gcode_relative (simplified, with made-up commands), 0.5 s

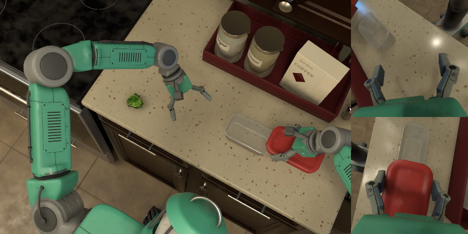R 556 -115 113, -3 50 -87, 100 6 0, 97. L 510 181 84, -16 -62 -77, -85 48 -21, 112. Base. Camera 72 -29 1287, 30 19 -94, 54 -84 1

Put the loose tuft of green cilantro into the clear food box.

T1 G91 G1 X1.7 Y-27.9 Z1.2 A0.0 B0.0 C0.0 S87.9
T2 G91 G1 X-32.6 Y96.3 Z-1.1 A19.1 B-8.2 C-20.6 S112.0
